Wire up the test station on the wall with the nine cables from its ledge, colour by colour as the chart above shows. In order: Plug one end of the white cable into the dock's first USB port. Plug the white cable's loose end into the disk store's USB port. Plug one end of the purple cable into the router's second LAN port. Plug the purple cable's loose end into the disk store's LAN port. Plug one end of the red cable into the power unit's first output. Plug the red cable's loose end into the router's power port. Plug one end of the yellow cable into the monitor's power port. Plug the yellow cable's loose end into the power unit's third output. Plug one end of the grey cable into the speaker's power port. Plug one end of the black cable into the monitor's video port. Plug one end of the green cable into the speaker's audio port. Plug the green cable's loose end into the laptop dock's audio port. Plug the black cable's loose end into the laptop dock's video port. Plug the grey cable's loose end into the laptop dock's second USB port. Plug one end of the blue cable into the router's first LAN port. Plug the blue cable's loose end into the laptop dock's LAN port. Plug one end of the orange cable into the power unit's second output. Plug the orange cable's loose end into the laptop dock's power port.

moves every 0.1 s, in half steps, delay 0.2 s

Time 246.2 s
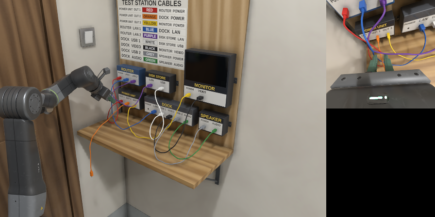C522 R439619568537570561572520434019e393574443

R492498461509524526500
R490500460508526528500
R491500458508526528500
R493500459508524528500
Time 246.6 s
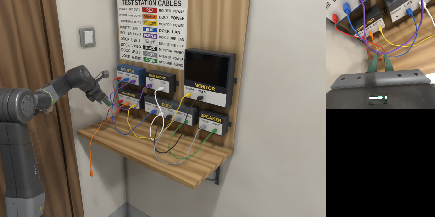C522 R436619560534573560554537424019e392573435

R493498459506524527507
R492500461506526527500
R490502460509526526500
R492504461509524526500
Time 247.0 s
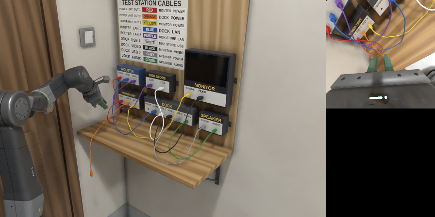C522 R435619552530576558533549419019e392573429

R490506462506524527500
R490512465506526527500
R489518467506526527500
R489524470508524528500
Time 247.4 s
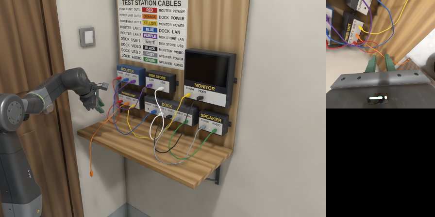C522 R432620543526578557503559419026e391573420

R489528470509524526500
R488528471509524526500
R488526471506524527500
R490526472506526527500
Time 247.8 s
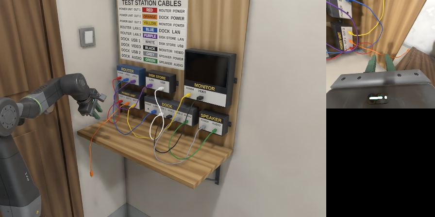C522 R430625537521579558479562424026e390573415

R490528472508526528500
R488528471508524528500
R488528471507524525500
R488530474507526525500
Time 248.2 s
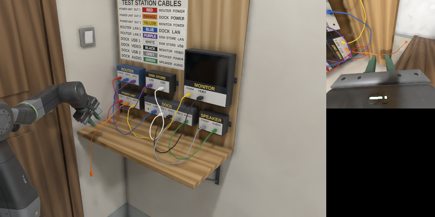C522 R427632530516579559450558436026e389574408

R489530480509526526500
R489532485508524528500
R491536489506524527500
R491538492506524527500
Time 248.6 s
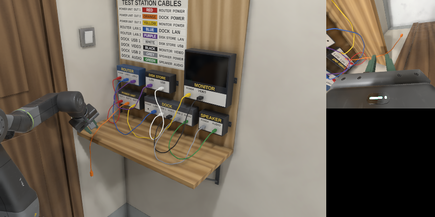C522 R425638525512578562428550451026e388574403

R490538494509524526500
R490538494509526526500
R491538495508526528500
R491538495508524528500
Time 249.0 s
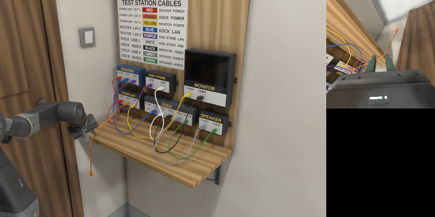C522 R423645524508576564414538466026e388574403

R491540495507524525500
R491538495507524525500
R490540496507524525500
R493548499507524525500
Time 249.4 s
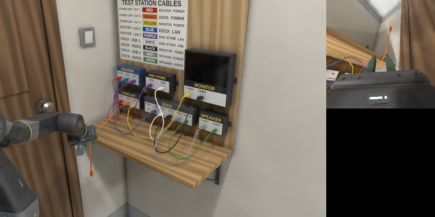C522 R421654523506574567403521485026e388574403

R496560502506520521500
R499578502504512514500
R499588502502506507500
R500590503
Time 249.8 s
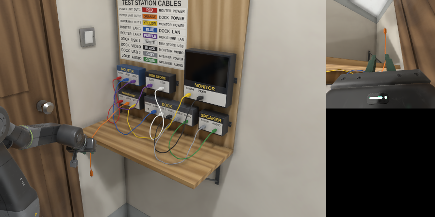C522 R419667522505571571400502504026e389573411

R500580503
R502564501500500500500
R500544500
R500526500
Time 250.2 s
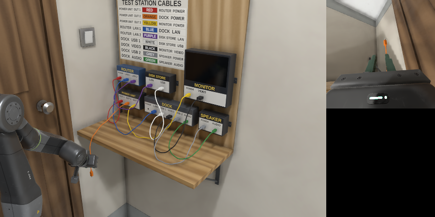C522 R419683523504570571400500506026e391573424

R500512500
R500504500
hold
hold
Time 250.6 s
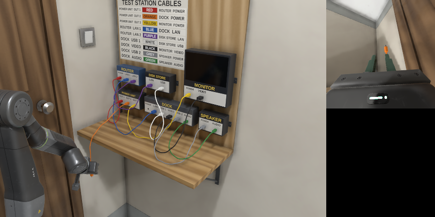C522 R419690523505570571400500506026e393573431

hold
hold
R496500510504504501500
R492502522507510501500
R488504526509514502500
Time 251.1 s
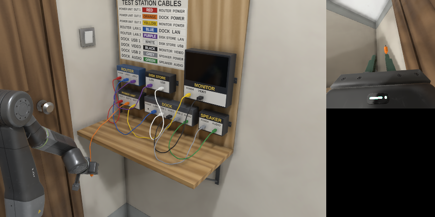C522 R419690523505570571400500506026e393573431

R486506528509516502500
R488508526507518501500
R486512525506520502500
R486514519502522501500
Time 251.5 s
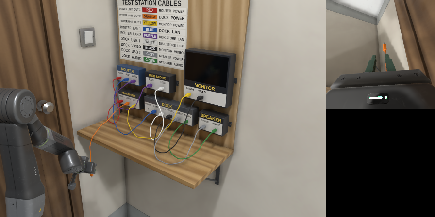C522 R416692529512566574401498517026e393573436

R487518512497522500500
R488520505494522500500
R486522501493520502500
R486520498492516501500
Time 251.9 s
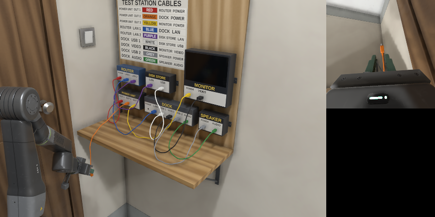C522 R414695533524566572406498533026e393575443

R488518495492512501500
R493510496496508502500
R498504499
hold
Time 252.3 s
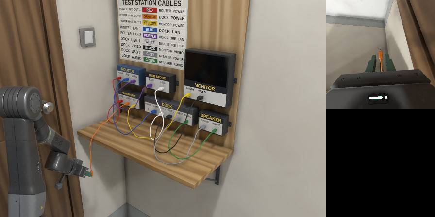C522 R411699533532570564410500544026e393576449

hold
hold
R502502504
R505506510
R508512515
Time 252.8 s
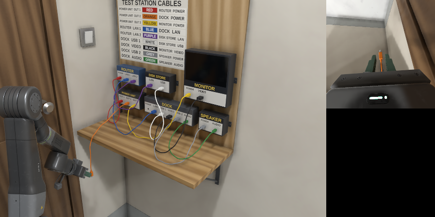C522 R411700533532570564410500544026e393576450

R511512518501500498500
R511510518
R508506515
R506504511
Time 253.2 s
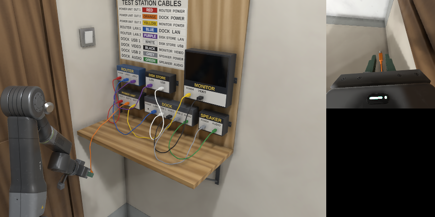C522 R413702536532569565410500544026e393577454

R502502507
R500500503
hold
R501498498500500500474
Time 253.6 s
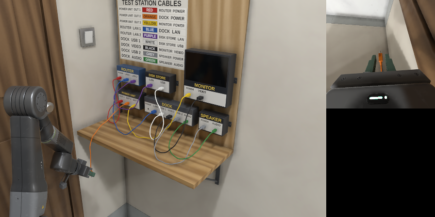C522 R414703539532569565410500544026e393578457

hold
hold
hold
hold
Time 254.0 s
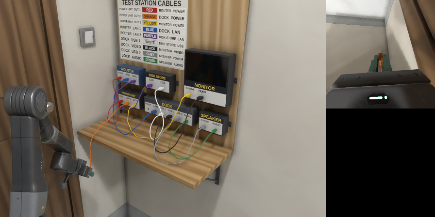C522 R414703539532569565410500544011e393578457

hold
R499490504502494501500
R497480513506488502500
R494464519510482504500
R490454523512476505500
R491458516510478504500
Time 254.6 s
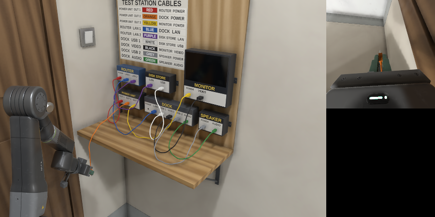C522 R413701540529568567409498540011e394578456

R495468509509484502500
R495474506506486502500
R495478503506486502500
R496478502503486503500e489496485
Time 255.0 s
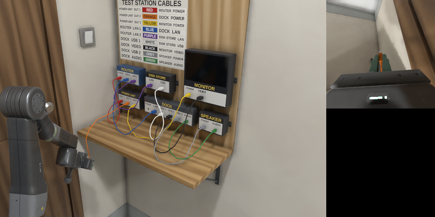C522 R412692544515563576403493525011e395576448

R494466500502480501500e487494473
R490446499502472501500
R493444483497466500500
R499448467493466496500
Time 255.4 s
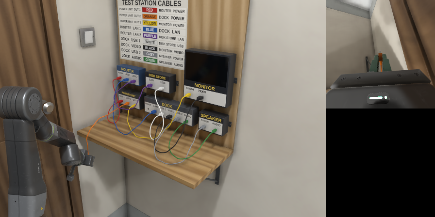C522 R410688544505562578401492514011e394575444

R508454454485468493500
R517462444479472490500
R527466436475476489500
R533468431473482485500
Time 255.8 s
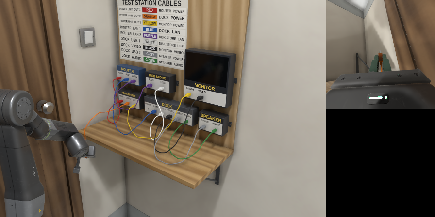C522 R411675536487568572401495487011e392573427

R534470442477484480500
R530468460483482477500
R523464477488478477500
R518460489491474477500
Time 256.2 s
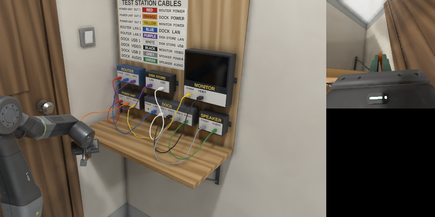C522 R416669524486580558403501475011e390573419

R515460495493472475500
R514460496494472473500
R514460499495474475500
R514462499495474475500
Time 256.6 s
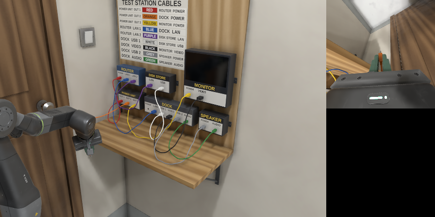C522 R421660520492587549413518454011e389573414

R514466502495472475500
R514470502495472475500
R514474502495474475500
R514474502495474475500
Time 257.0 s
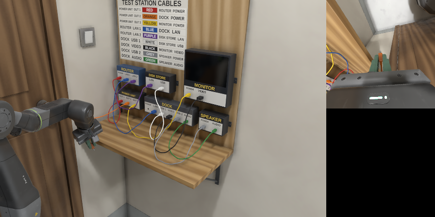C522 R424652520499589545429531437011e389573413

R515472505495472475500
R515472505494472476500
R516474503494474476500
R516474503495474475500
